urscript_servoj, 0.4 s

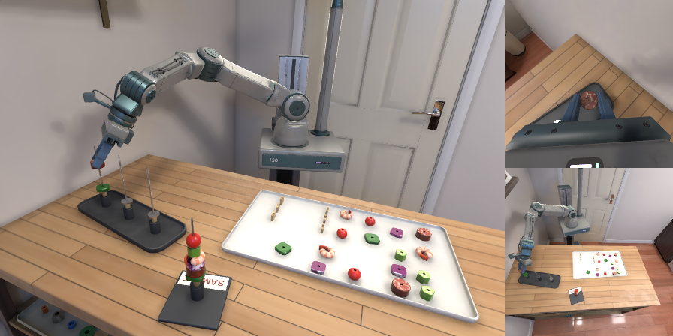R joints 76 64 70 70 -87 59 -123, 579 -545 149, 30 -49 -82, -86 -51 0, 31. Torso joints 546. Camera 1259 -88 471, -90 -5 -42, -7 100 3
servoj([1.3229, 1.1103, 1.2134, 1.2294, -1.5196, 1.0338, -2.1518])
rq_move(183)
set_torso([0.546])

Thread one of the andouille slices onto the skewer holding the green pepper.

servoj([1.3248, 1.1615, 1.1686, 1.2774, -1.5917, 0.9743, -2.0762])
rq_move(184)
